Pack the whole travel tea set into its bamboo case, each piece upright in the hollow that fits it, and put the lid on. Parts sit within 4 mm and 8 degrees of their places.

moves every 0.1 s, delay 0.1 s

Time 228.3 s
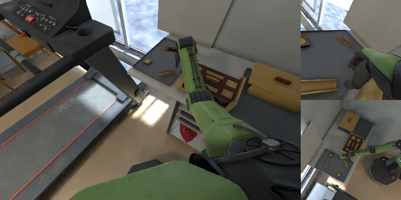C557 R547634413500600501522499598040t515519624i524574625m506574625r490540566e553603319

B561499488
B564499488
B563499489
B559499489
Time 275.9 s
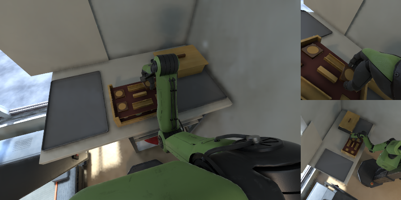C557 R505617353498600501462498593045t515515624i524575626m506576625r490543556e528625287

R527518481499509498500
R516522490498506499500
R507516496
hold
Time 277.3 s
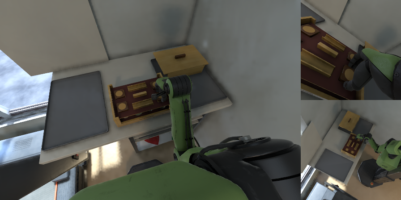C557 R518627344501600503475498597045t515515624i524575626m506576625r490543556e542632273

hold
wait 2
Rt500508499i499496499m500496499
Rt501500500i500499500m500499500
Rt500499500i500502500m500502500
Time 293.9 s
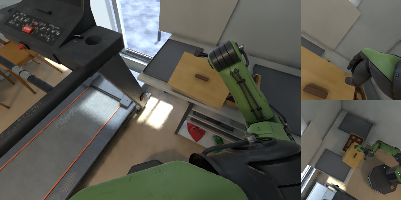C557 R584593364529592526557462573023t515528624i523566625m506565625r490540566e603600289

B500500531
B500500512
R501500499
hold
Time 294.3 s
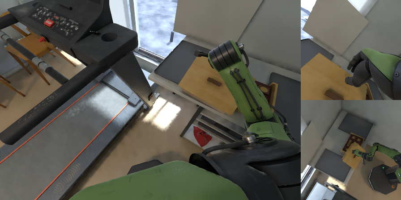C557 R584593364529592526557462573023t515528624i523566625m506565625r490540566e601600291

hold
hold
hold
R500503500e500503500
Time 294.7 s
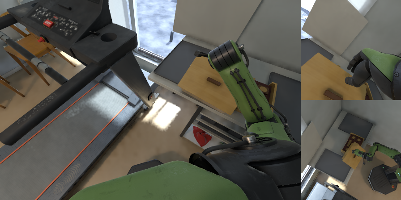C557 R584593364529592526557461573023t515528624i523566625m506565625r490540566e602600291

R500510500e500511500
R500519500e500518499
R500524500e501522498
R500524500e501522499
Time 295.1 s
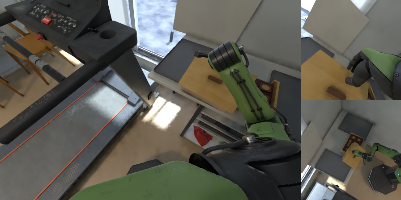C557 R584593364529592526557461573023t515528624i523566625m506565625r490540566e602600291

R500519500e499521502
R499511500e499515503
Re499507503
hold
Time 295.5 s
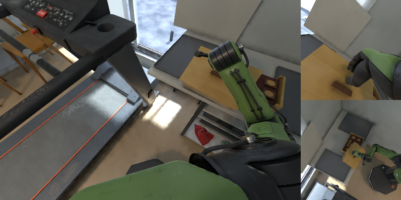C557 R584593364529592526557461573023t515528624i523566625m506565625r490540566e601600291

hold
hold
hold
R499500492507499500500
R497502485512498500500
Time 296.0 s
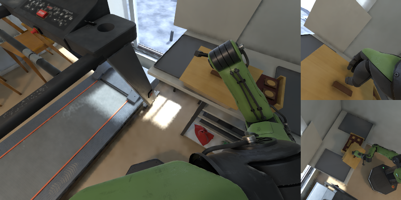C557 R584593364529592526557461573023t515528624i523566625m506565625r490540566e601600291

R496511481512496501500
R495519483509495503500
R496516490
hold
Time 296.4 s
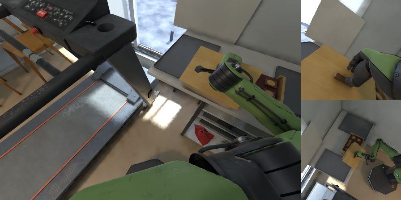C557 R583597358526587542554451569023t515528624i523566625m506565625r490540566e615591279

R498502500500500501500
hold
hold
hold
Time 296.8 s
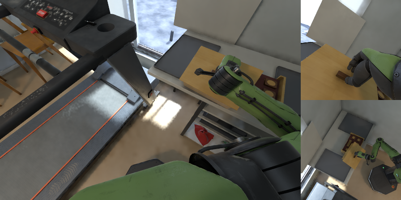C557 R583599357524587543554451569023t515528624i523566625m506565625r490540566e616589277

hold
hold
R500500501
hold
hold
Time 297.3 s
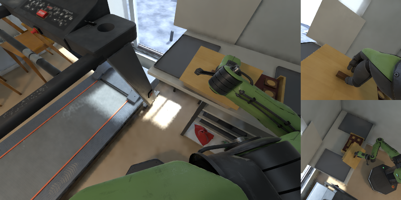C557 R583599357524587543554452569023t515528624i523566625m506565625r490540566e616589277

hold
R501504502500499500500
R503509504499499500500
R504512505
R503512505499499501500t500505500i500496500m500496500
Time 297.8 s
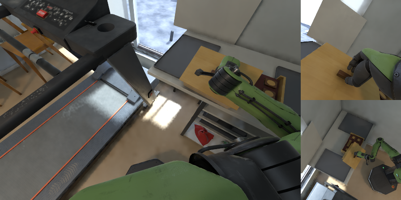C557 R583601358523588542553452570023t515528624i523566625m506565625r490540566e617589277

R503510504t500506500i500495500m500495500
R502507503500500501500t500503500i500495500m500495500
R502504502t500500499i500495500m500495500
Rt500503499i500499500m501500500
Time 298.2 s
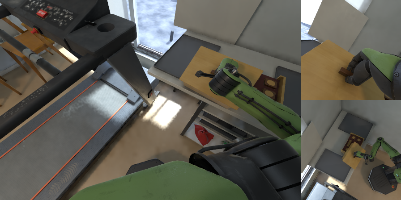C557 R584604360522588542553453570016t515530625i523561625m506561625r490540566e617589275

Rt501511497i500497498m500497498r500500499
Rt502522493i499493497m500493496r500500497
Rt503530488i498488495m499489494
Rr500500497
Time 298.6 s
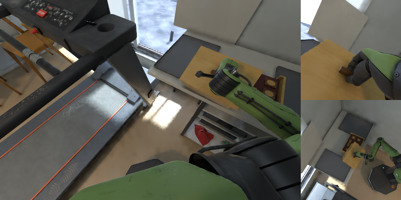C557 R585605360522588542554453570011t515533624i524559625m507559624r490540564e618588275

Rt503527489m499489495r500500497
hold
Rr500500497
hold
Rr500501497
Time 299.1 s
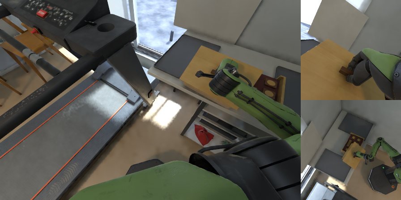C557 R585605360522588542554453570010t515533624i523559625m506559624r490541560e618588275

R499495500e498498501
R499488500e498491501
R499479500r500501499e499484501
R499473499e499480502
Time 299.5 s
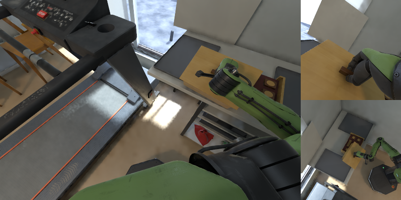C557 R585605360522588542554453570010t515533624i523559625m506559625r490541557e617589275

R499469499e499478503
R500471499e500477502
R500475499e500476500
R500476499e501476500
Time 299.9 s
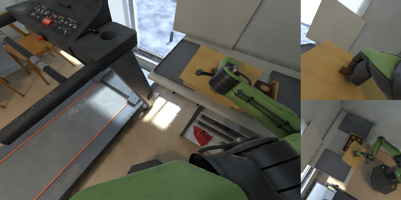C557 R584604360522588542554453570010t515534624i523559625m506559625r490542556e617589276

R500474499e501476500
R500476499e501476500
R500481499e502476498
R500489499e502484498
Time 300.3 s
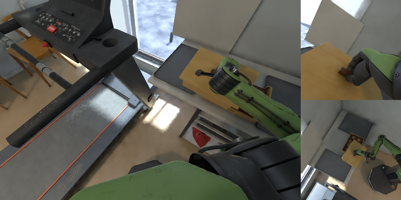C557 R584604360522588542554453570011t515533624i523559625m506559625r490542556e617589276

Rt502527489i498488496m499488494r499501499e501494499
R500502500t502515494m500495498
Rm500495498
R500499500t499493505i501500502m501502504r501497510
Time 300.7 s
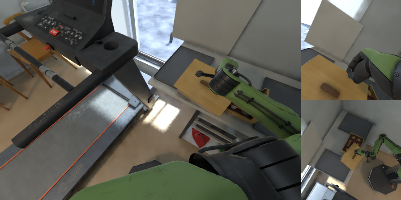C557 R585605360522588542554453570000t516547620i523554624m506552622r489543556e617589275

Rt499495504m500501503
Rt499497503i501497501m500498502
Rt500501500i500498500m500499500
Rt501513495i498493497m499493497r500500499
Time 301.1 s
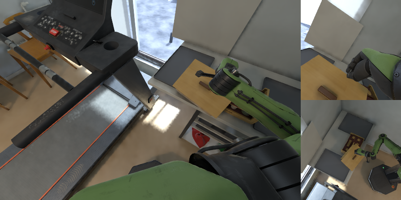C557 R585605360522588542554453570000t515542624i524554626m506553625r490540565e617588275

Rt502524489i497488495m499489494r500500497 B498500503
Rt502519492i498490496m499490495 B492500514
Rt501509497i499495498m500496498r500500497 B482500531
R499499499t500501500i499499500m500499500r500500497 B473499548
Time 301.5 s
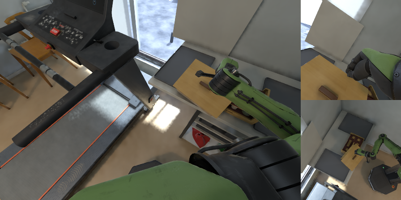C557 R585605360522588542554453570000t516546623i524552625m506550625r490540563e617588275

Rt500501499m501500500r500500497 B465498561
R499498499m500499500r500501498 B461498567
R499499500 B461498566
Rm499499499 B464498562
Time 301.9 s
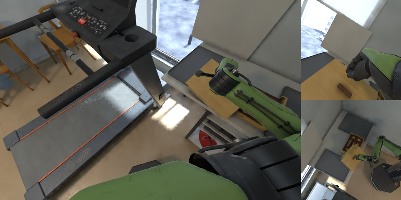C557 R585605360522588542554453570000t516544624i524553626m506551625r490541559e617589275

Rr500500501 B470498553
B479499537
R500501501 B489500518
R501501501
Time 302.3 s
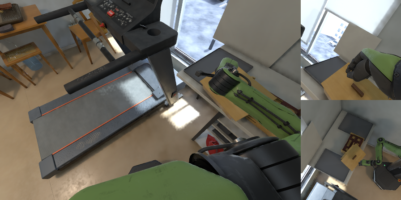C557 R584604360522588542554453570000t515544624i524553626m505551625r490541560e617589276

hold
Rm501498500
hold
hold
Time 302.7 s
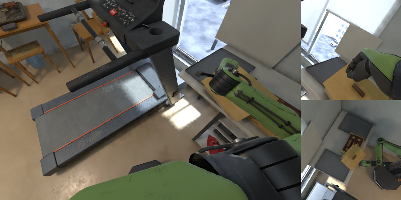C557 R585605360522588542554453570000t515544624i524553626m505551625r490541560e617589275

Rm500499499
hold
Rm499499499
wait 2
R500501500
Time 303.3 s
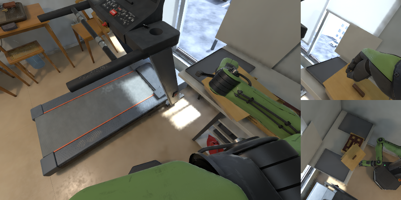C557 R585605360522588542554453570000t515544624i524552626m506551625r490541560e617589275

R500505500e500505500
R500513500e500513500
R499521500e500520500
R499526500e500523499
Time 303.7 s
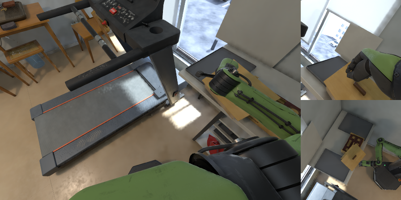C557 R585605360522588542554453570000t515544624i524552626m506551625r490541560e617587275

R499529500e500524498
R499527500e500524499
R499523500e499524500
R499522500e499523501
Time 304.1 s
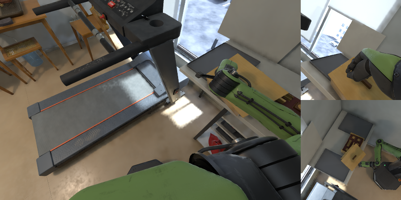C557 R585606360521588542553454571000t515544624i524552626m506551625r490541560e618588275

R499523500e499524500
R499521500e499524501
R499514500e498522502
R499506500e499512502
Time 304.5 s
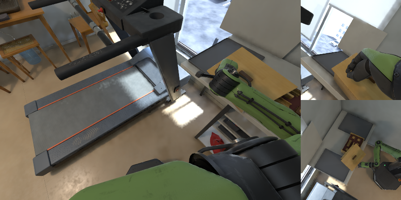C557 R585605360522588542554453570000t515544624i524552626m506551625r490541560e617587275

hold
hold
hold
hold
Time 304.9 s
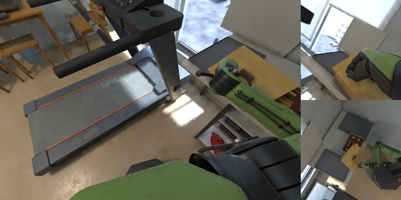C557 R584604360522588542554453570000t515544624i524552626m506551625r490541560e617589275

R505493500501503499500
R512486500501507498500
R525486500500514497500
R539490499499521497500
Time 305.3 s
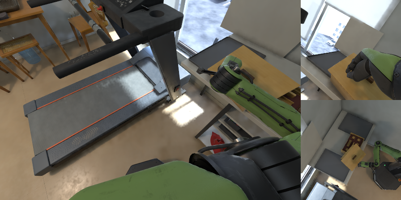C557 R588601360526587541557452566000t515544624i524552626m506551625r490541560e617588277

R550493499498525497500t500499500i500502499m501503500r500500502
R554495499498526497500t500491501i500508500m501510500r500499504
R546499498498522498500t500485501i500510500m500512500r500499505
R535502497499517499500i500511500m500511500
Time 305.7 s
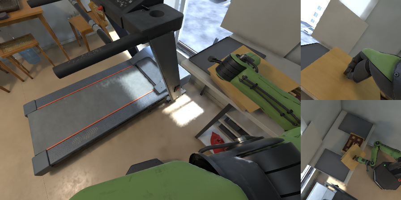C557 R609599360542587527575451544004t515539624i524557625m506557625r490540563e618585280

R519502498499509499500t500492500
R507500499
hold
hold
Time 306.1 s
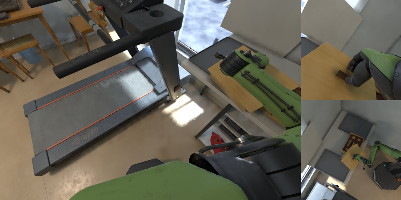C557 R616599359545587521579451536023t515528624i524566625m506566625r490540565e618583281

hold
R502505500
R504509501
R506512502499500500500
R506512503t500505500i500497500m500497500
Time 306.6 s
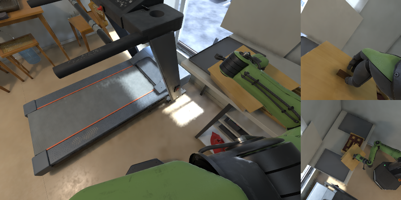C557 R617601359545587521579450536023t515528624i524566625m506566625r490540565e618583280

R505511503t500506500i500496500m500496500
R503508502i500496500m500496500
R502504501501500500500t500500499i500496500m500496500e500499498
Rt500498500i500496500m500496500
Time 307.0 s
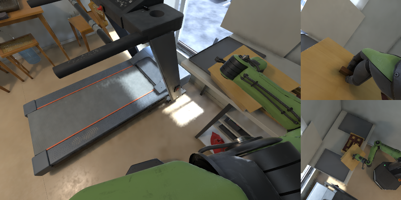C557 R619605360545587520579451536015t515532625i524562625m506562625r490540565e619583279

R501501500t500506498i499498499m500498499
Rt502520494i499494497m500495497r500501498
Rt503530488i498488495m499489494r500500497
Rt503530487i498485494m499486493
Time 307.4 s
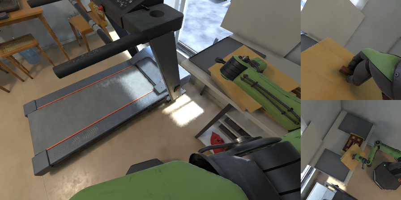C557 R619606360545587521579451536012t515534624i524561625m506561625r490540565e619583279

Rt503528487r500500497
Rr500500497
Rr500500497
Rr500500497
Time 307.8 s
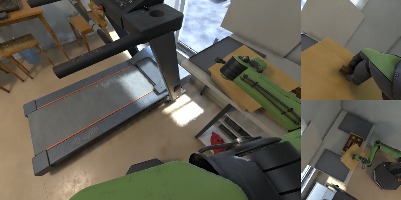C557 R619606360545587521579451536010t515536623i524561625m506561625r490540561e619583279

R500499501499500500500
R500498502499501501500r500501498
R499496503499502502500
R499494504499503503500
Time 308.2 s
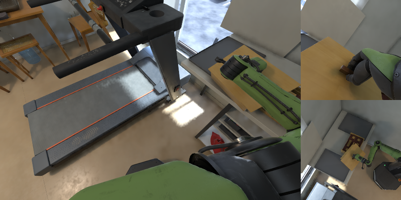C557 R619606360544588520580452536010t515536623i524561625m506561625r490541558e618584279

R500493505498504503500t504528487r499501499
R502492507498505504500
R503490509499505505500
R504490510499505505500i497486495r500501499
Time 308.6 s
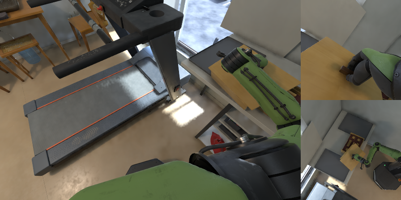C557 R619604362541590515584457533010t515535624i524560624m507561625r490542556e614588283

R506491511498505506500
R508491512498506506500
R509490512499506506500
R511489512499506506500
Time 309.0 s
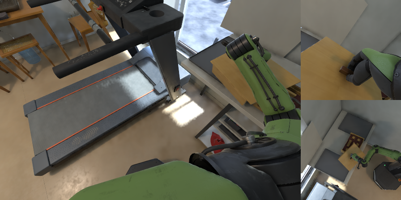C557 R622601367533594509590465527010t515535624i524560625m506561625r490543556e609590291

R512489512499505507500
R512490513498505507500
R513490512499504507500
R513490511499504506500
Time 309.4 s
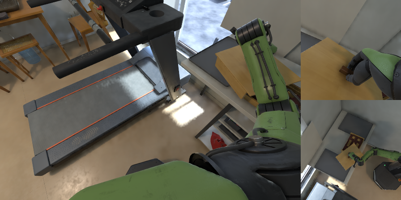C557 R626598372525597505594474521010t515535624i524560625m506560624r490543556e605588299

R513489509499503506500
R512490509499503506500
R511490508500502506500
R510491506500502505500
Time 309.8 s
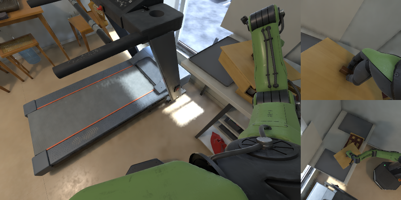C557 R631594377514599502598486516010t515535624i524560625m506561625r490543556e602584305

R509491505499501505500
R508492504499501505500
R506493503500501504500
R505494502500501503500
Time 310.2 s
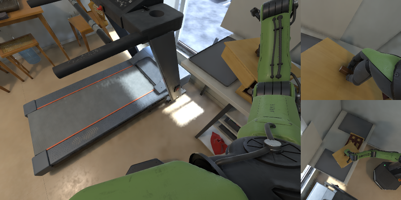C557 R635592379507600500599493515010t515535624i524560625m506561625r490543556e600579310

R504494501500500502500
R502494500
R500494499
R499494498500499500500
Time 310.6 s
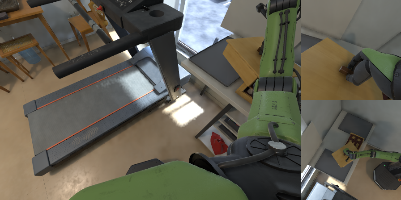C557 R637590380502600500599498514010t515535624i524560625m506561625r490543556e599576312

R499494499
R499495499
R499496499
hold
